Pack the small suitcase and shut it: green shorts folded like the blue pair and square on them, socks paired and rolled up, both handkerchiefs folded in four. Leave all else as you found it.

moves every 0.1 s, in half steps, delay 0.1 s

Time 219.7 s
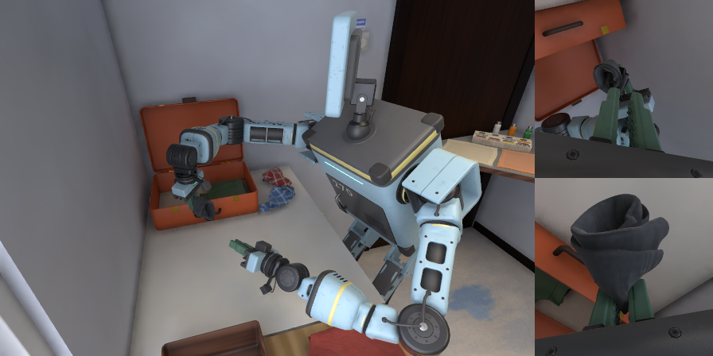C530 R429651464496598520465518408009e461603524 L468657423422500562446451432012e575654346

R449492578515478502500e504488532
R453498579516478499500
R454502581518480497500
R454504581522482495500e503490518 Le498500501
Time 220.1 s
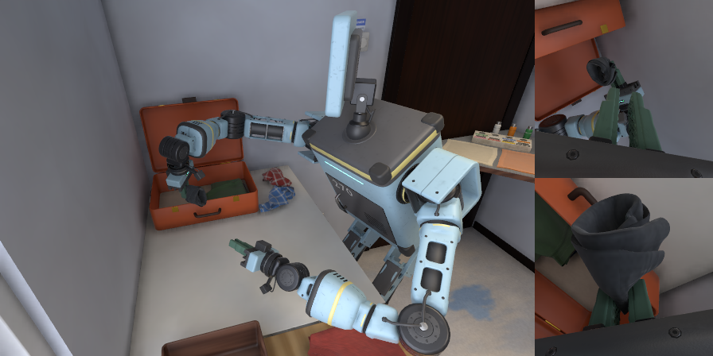C530 R418650482493595530480528406009e462602531 L468657423422500562446451432012e575653346

R456506580522480495500e505482515
R456508582522480495500e503490516
R458512582522482495500e503500518
R458516582522482495500
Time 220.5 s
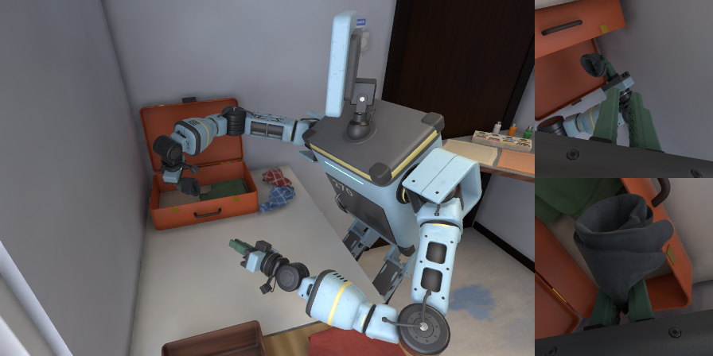C530 R409652499491589544494544410009e463600534 L468657423422500562446451432012e575653346

R458518582520482496500
R460520581520484496500
R461522579520484496500
R462524581520484496500
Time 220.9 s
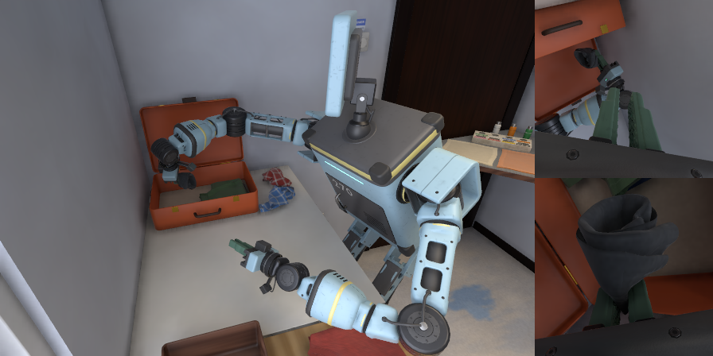C530 R400657517488583555506556418009e463603538 L468657423422500562446451432012e575653346

R462524581517484495500e503512518
R463524578517484495500e502508512
R471520561514486498500
R479514542510490499500
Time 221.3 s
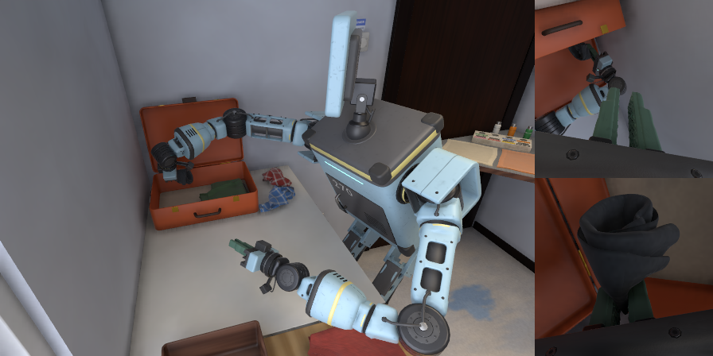C530 R392662533484576563517565426009e463606541 L468657423422500562446451432012e575653346

R490508522
R498502507
hold
R500500500502498499500
R500500500
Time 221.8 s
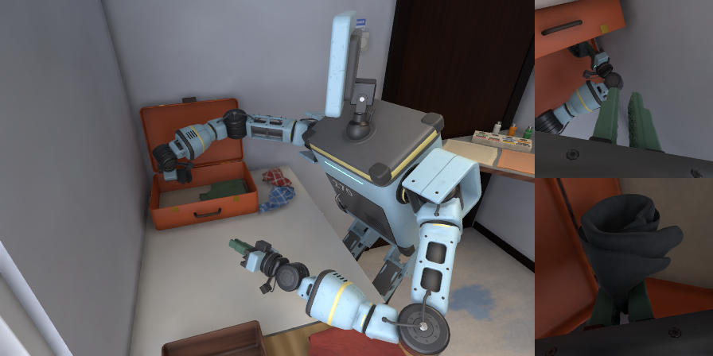C530 R391663536483575564519567428009e464606542 L468657423422500562446451432012e575653346

hold
hold
hold
hold
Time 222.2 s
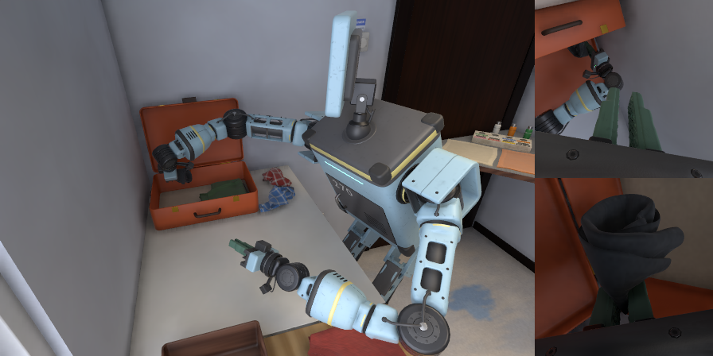C530 R391663536483574565519567428009e464606542 L468657423422500562446451432012e575653346

hold
hold
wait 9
R497506511504500501500
R492514523507500502500
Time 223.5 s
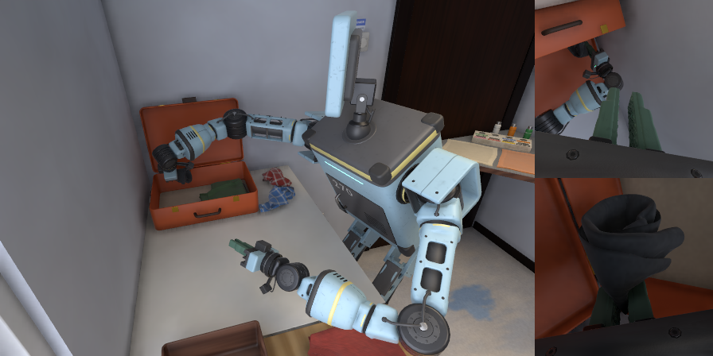C530 R391663536483574565519567428009e464607542 L468657423422500562446451432012e575653346

R488522535511500503500
R487526540513500502500
R487528540516500504500
R486532538516498505500
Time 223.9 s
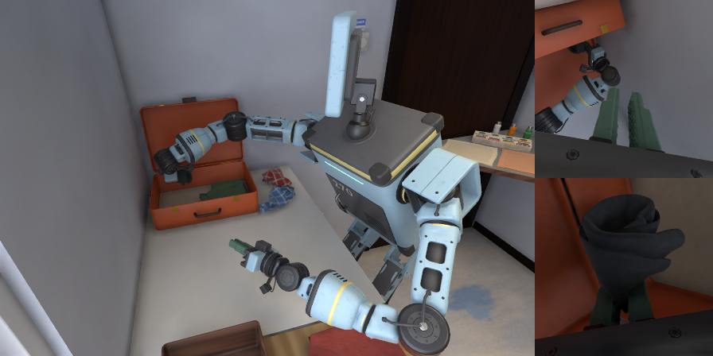C530 R389668544482568571517573434009e463611542 L468657423422500562446451432012e575653346

R490538530516498504500
R492544523514500504500
R494546514511500503500
R497548509507500502500
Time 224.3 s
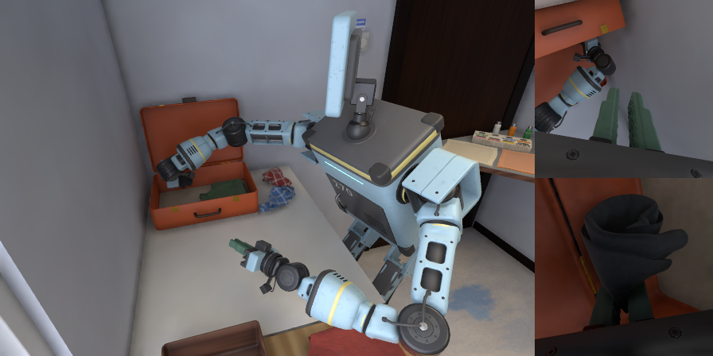C530 R386676550480560578515580442009e462617539 L468657423422500562446451432012e575653346

R499540504504500501500e499520482
R501530502
R500512500502500501500
R500504500
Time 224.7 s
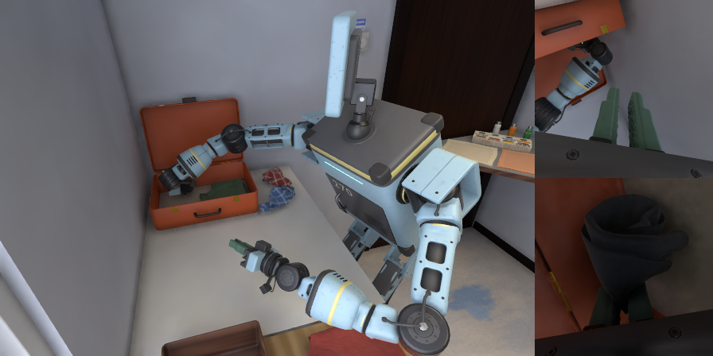C530 R386684551480558579515582444009e462621536 L468657423422500562446451432012e575653346

hold
hold
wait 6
R500504500
R499508498
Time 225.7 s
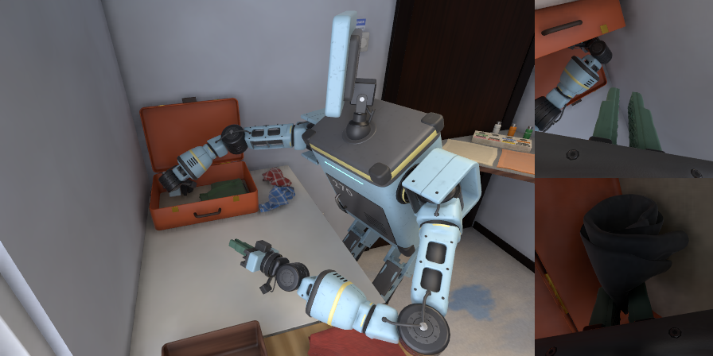C530 R386685551479557579514582444009e462621536 L468657423422500562446451432012e575653346

R500510494
R501508491
R503506489
R505504488
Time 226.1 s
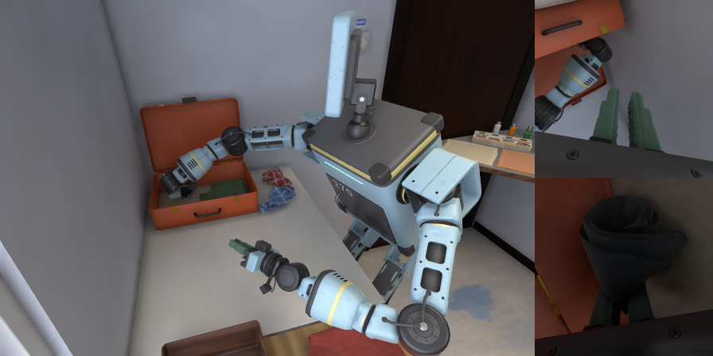C530 R387686549479557579514582444009e462622534 L468657423422500562446451432012e575653346

R503502491
R502500493
R501500496
hold
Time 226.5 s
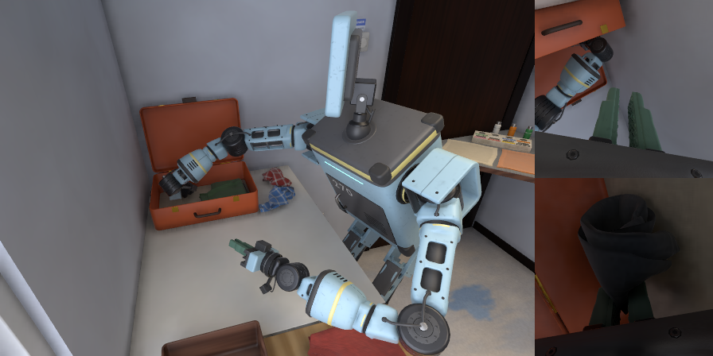C530 R387687547479557579514582444009e462622534 L468657423422500562446451432012e575653346

hold
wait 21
R500500500500500500519
R500498500
hold
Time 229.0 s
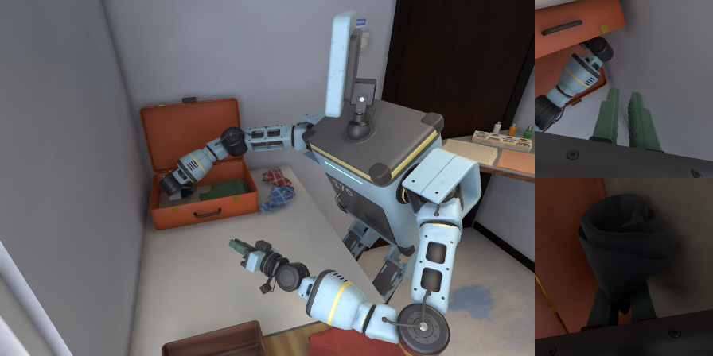C530 R387687547479558579514582444026e462622534 L468657423422500562446451432012e575653346

hold
hold
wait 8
R495500497
R489500497
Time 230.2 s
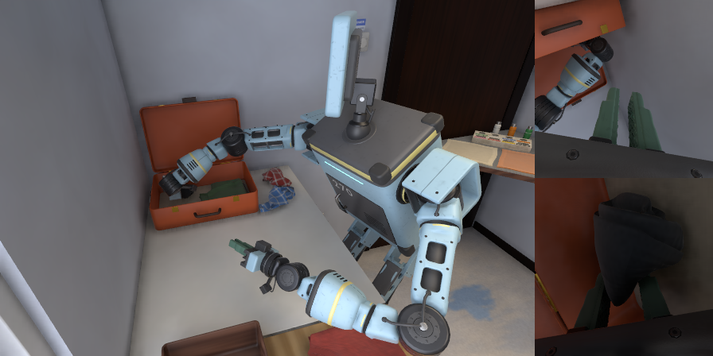C530 R387686548479557579514582444028e462622533 L468657423422500562446451432012e575653346

R482500495
R479500494
R482496489498500499500
R486494488
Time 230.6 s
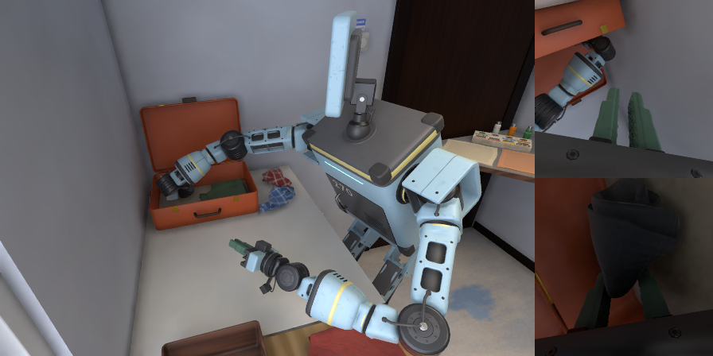C530 R383686546480557579514582444028e461625527 L468657423422500562446451432012e575653346

R492490486498500499500
R497486484496500499500
R500484487
R501490491
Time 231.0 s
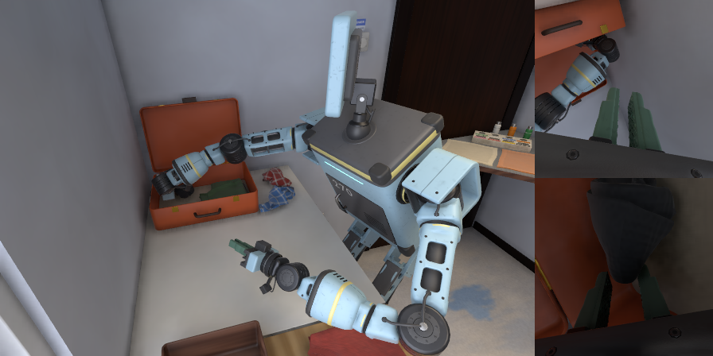C530 R382684543480560578515580442028e461624525 L468657422422500562446451432012e575653346

hold
hold
hold
R504490484498500499500
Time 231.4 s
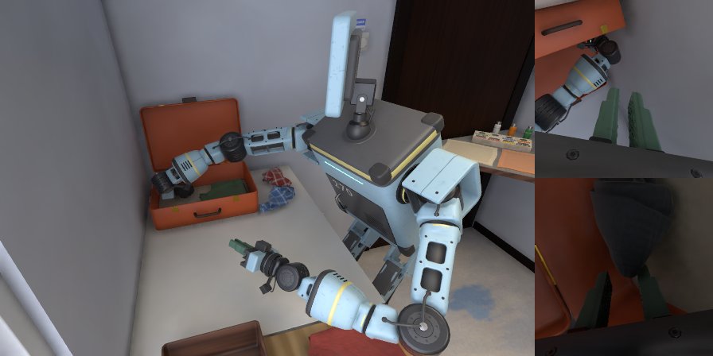C530 R382683542480560578515580442028e461624524 L468657423422500562446451432012e575653346

R507478467496500499500
R510462457489500497500
R515454460484500495500
R522444464475500495500e503440543
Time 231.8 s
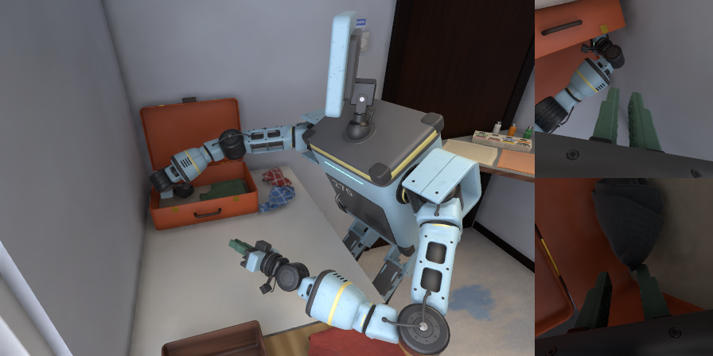C530 R383677535481565574516576437028e461618527 L468657422422500562446451432012e575653346

R531440470470500492500
R540438473468498491500
R547446475470498490500
R557456481472496492500
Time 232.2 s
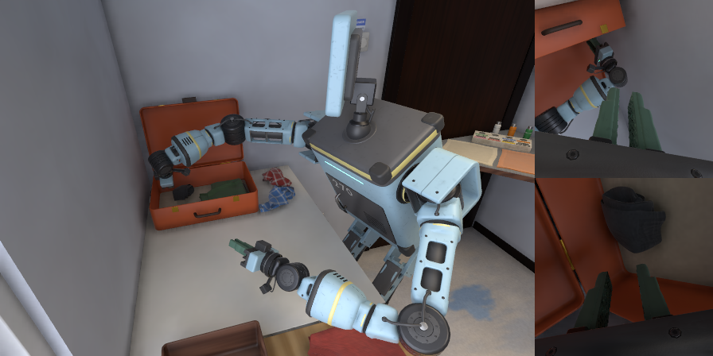C530 R391664529484580558521560423028e463606541 L468657423422500562446451432012e575653346

R567466486474494491500
R575474494479494492500
R579482497481494493500
R579486499484494495500e533496567
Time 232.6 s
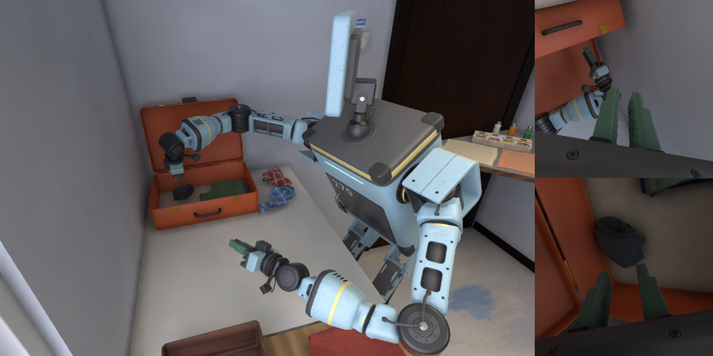C530 R405657526486589543527545415028e470604557 L468657423422500562446451432012e575653346

R576488502486496494500e533496559
R563494502488498495500
R544496501491498497500
R523500501
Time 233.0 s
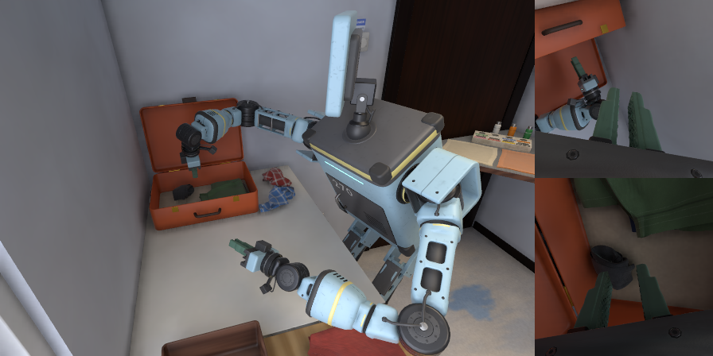C530 R420655526488593533531535412028e476604568 L469657423422500562446451432012e575653346

hold
R502502499
hold
R500500500 B499500499
B493504492
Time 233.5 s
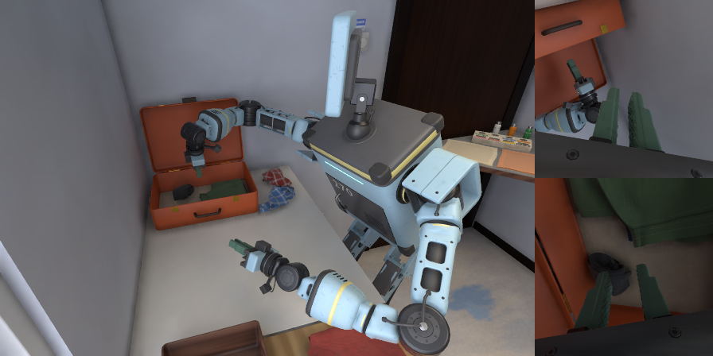C530 R422655526488594532531534411028e476604569 L468657423422500562446451432012e575653346

B481512479
B469520465
B459526454
B453530448
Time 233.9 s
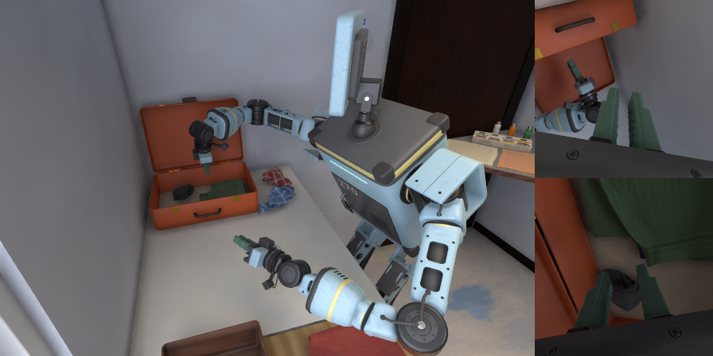C530 R437655538491594533525534409028e500604578 L476658431427500568441451436012e577653347

B453531447
B457529450
B464523459
B475515472
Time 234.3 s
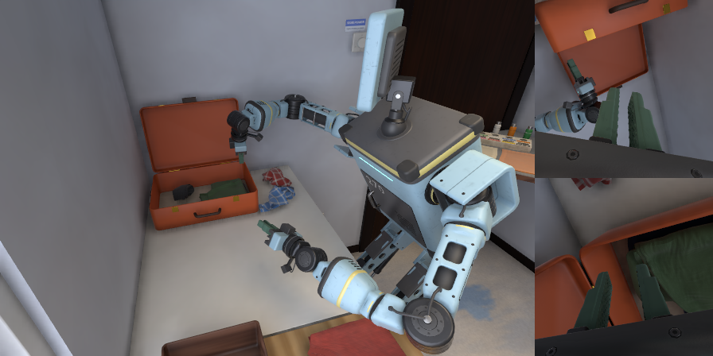C530 R472654559496594534510534407028e538604589 L494657448438499578432451446012e581653349

B489507486
hold
hold
hold
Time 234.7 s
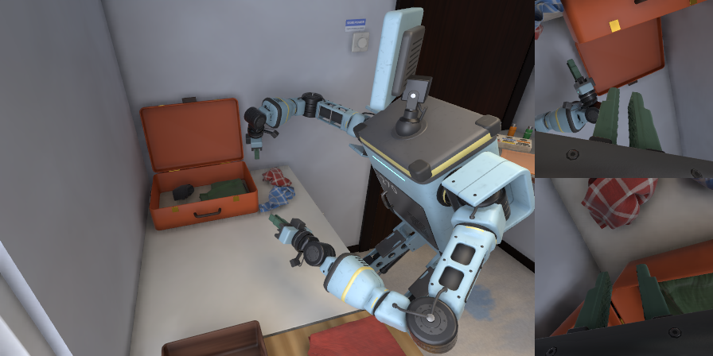C530 R480655563497594534507534406028e544604590 L498657451441500581430451448012e581653349

hold
hold
hold
hold
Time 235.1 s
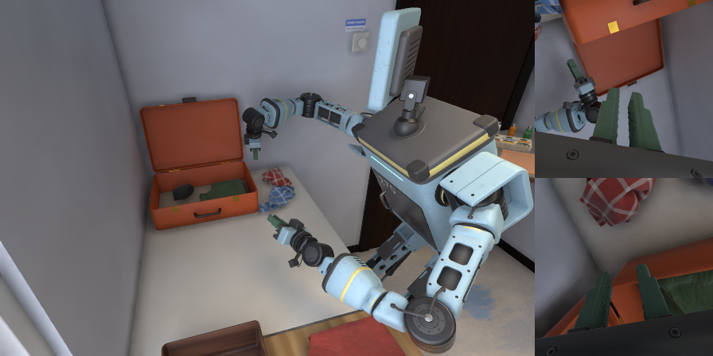C530 R480655563497594534507534406028e544604590 L498657451441500581430451448012e581653349

R511500488498492499514
R524502476495482497500
R535504464493474496500
R541506456491470497500
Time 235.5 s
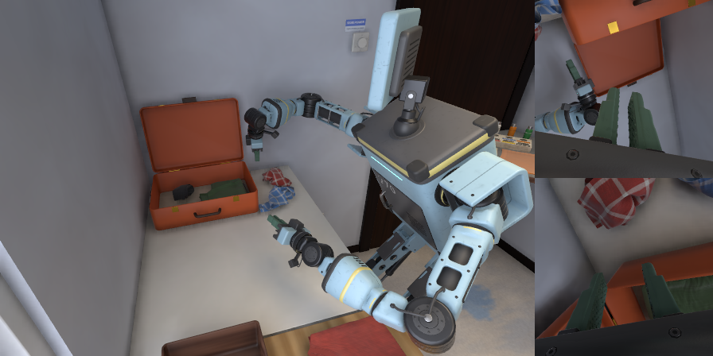C530 R484655560496595531516532407042e546605592 L498657451441500581430451448012e581653349

R540508454489468497500
R542510454488466495500
R541512456490468495500
R538512455490468495500
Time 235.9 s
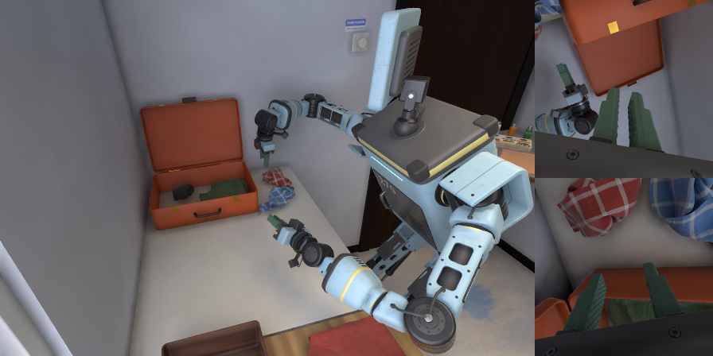C530 R493657550492597522539524411042e550607595 L498657451441500581430451448012e581653349

R537514455488468495500
R535514458488468495500
R535516458490468495500
R535520456492466494500e501496498
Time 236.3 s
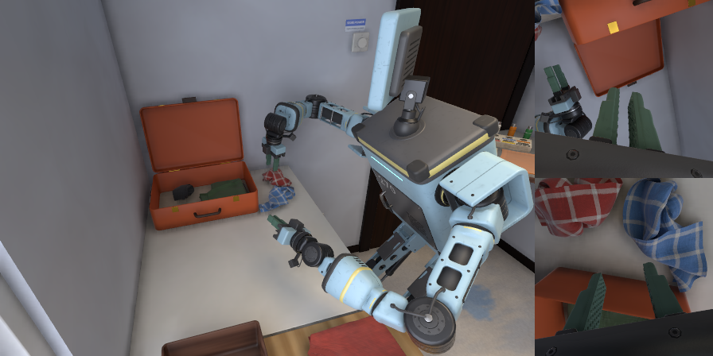C530 R501660540491599512560515421042e551608596 L498657451441500581430451448012e581653349

R537524455493466492500
R537528455495468491500
R535534456496468493500
R533538457494466494500
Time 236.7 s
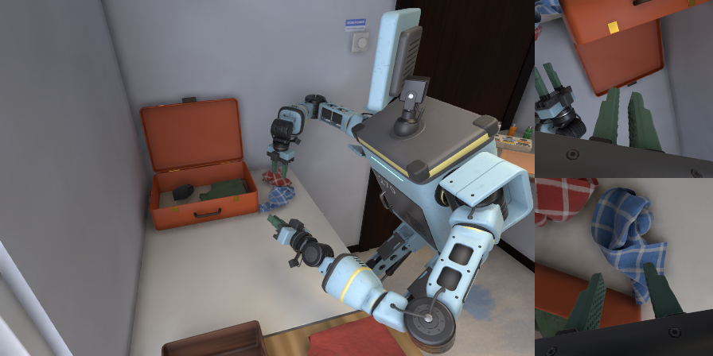C530 R509665531494600506578508438042e549608594 L498657451441500581430451448012e581653349

R533540458494466494500
R530540462496468493500
R524536468496474493500
R516526478496482495500
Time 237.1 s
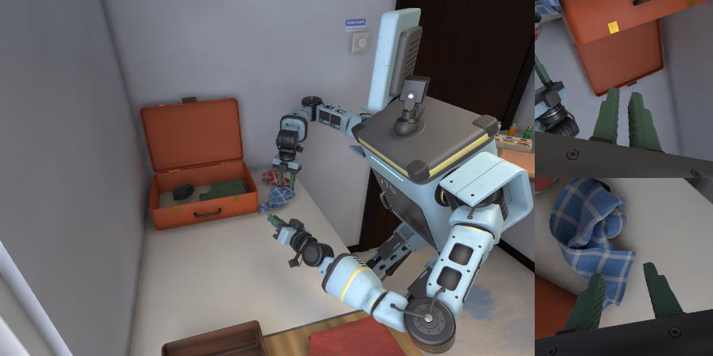C530 R515674522498600501591502459042e545610592 L498657451441500581430451448012e581653349

R509514489498490499500
hold
hold
hold
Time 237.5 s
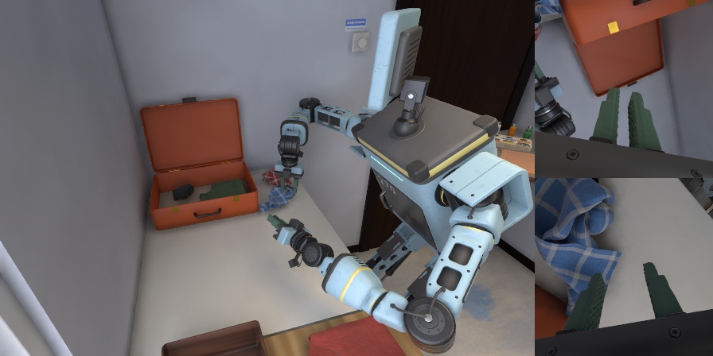C530 R517676520500600500594500465042e545610591 L498657451441500581430451448012e581653349

hold
R498500501
hold
R498500501
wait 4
L500498500502500499500
L500496500503500497500
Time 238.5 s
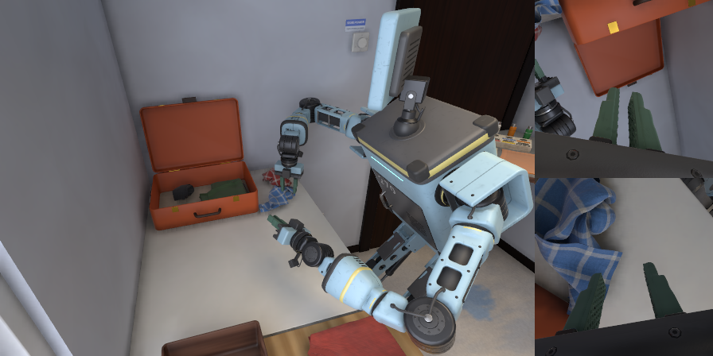C530 R517676520500600500594500465042e545610591 L498657451441500581430451448012e581653349

L500496500506500494500
L502494499510502491500
L502490499511502488500
L502486499514502485500
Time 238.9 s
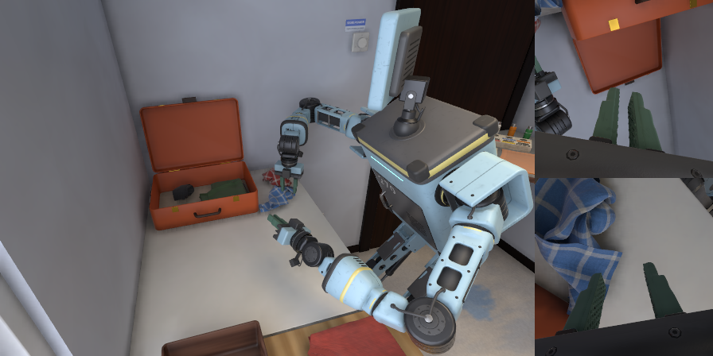C530 R517676520500600500594500465042e545610591 L498656451442498581427458446012e581653349

L502486499518502484500
L501484498519502482500
L501482498523502478500
L501476498527502477500
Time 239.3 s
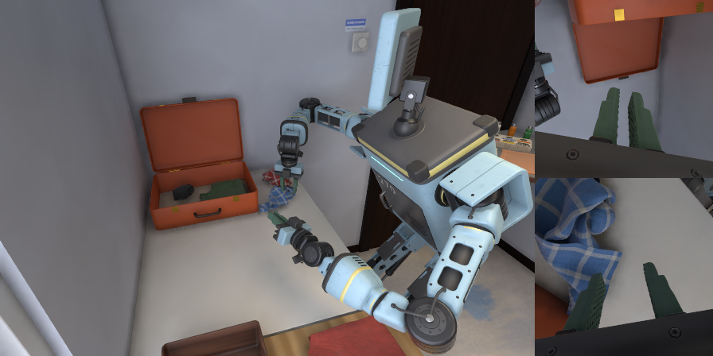C530 R517676520500600500594500465042e545610591 L499653451442495581422476443012e581652348

L501476498528504475500
L499474496531504472500
L498472492532504469500
L500470492536504468500e501492496
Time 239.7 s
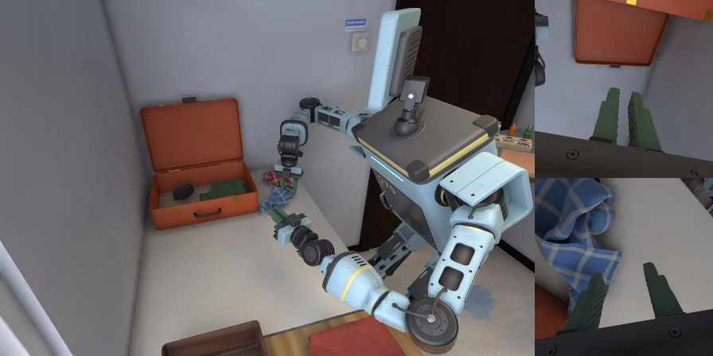C530 R517676520499600500594500465042e545610591 L499648450442489581418505443012e581652348

L497466490538504467500e501492496
L497468489539506465500
L496466487543506462500
L493464485545506461500e501498498
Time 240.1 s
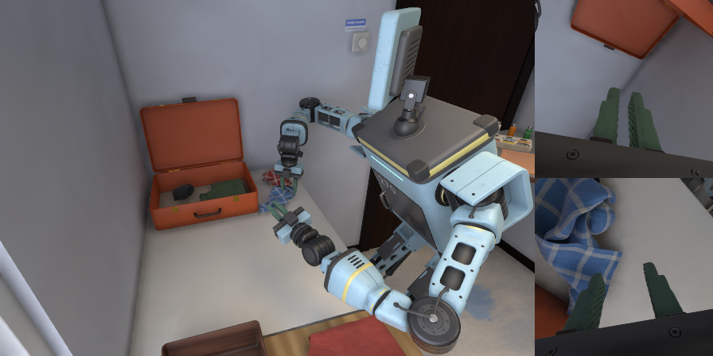C530 R517676520500600500594500465042e545610591 L498640448442481579422541452012e582651347

L493462483548508458500e499494496
L492462480548508458500e500492494
L489464478550508458500e501494496
L486464475554506456500e501494496
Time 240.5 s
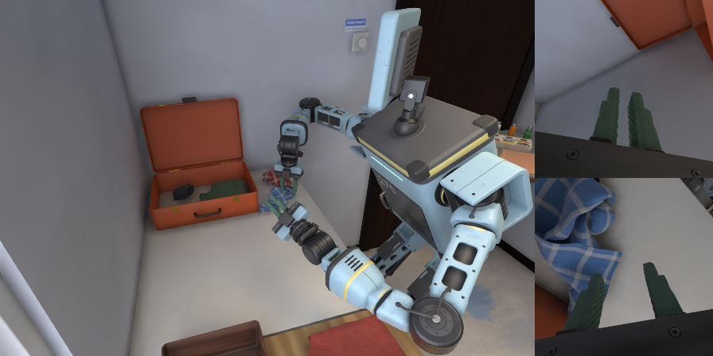C530 R517676520500600500594500465042e545610591 L496633444438473574440577477012e582650346

L486466473556508456500e501494496
L485470471555508454500e503496495
L482470470557508453500e503494495
L482474468559508453500e501494496
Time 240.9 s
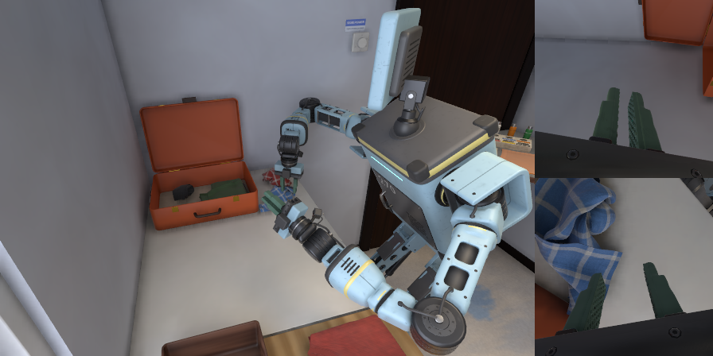C530 R517676520500600500594500465042e545610591 L493625438432468565470594516012e582648345

L481478466561510452500e503494495
L481484466563510452500e503494495
L479486467563508452500
L479492467562508450500
